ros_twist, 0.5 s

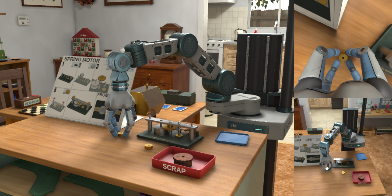R 638 -309 22, 0 0 -100, 33 95 0, 33, tips 0 -26 158, 26 0 158, 0 27 157, -26 0 157. Base. Camera 1602 385 423, -84 -50 -23, -51 86 -1

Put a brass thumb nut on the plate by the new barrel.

twist: {linear: {x: -0.001, y: 0.000, z: -0.003}, angular: {x: 0.00, y: 0.00, z: 0.00}}
gripper: {position: 0.011}
thumb: {thumb_x: 0.000, thumb_y: 0.005, thumb_z: -0.001}
index: {index_x: -0.005, index_y: 0.000, index_z: 0.001}
middle: {middle_x: 0.000, middle_y: -0.007, middle_z: 0.000}
ring: {ring_x: 0.001, ring_y: 0.000, ring_z: 0.000}
cmd_vel: {linear: {x: 0.000, y: 0.000}, angular: {z: 0.000}}
